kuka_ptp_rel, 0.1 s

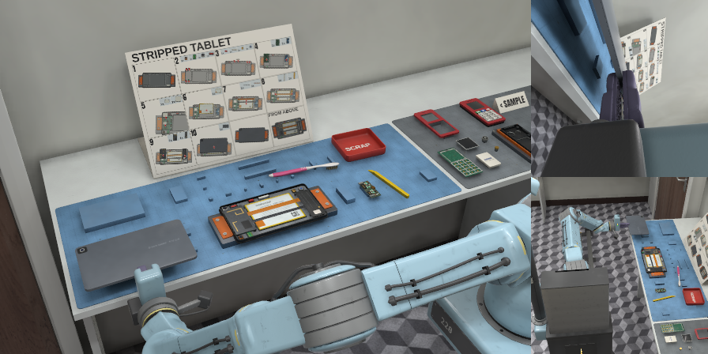R joints -7 80 -39 74 -89 66 38, 652 -338 61, 1 -100 0, 0 0 100, 4. Torso joints 517. Base. Camera 740 480 877, -30 -74 -60, -92 39 -2

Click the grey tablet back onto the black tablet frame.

PTP_REL {A1 -0.89, A2 -1.20, A3 -0.81, A4 5.58, A5 -1.92, A6 -2.20, A7 5.31}
GRIP(0.0)
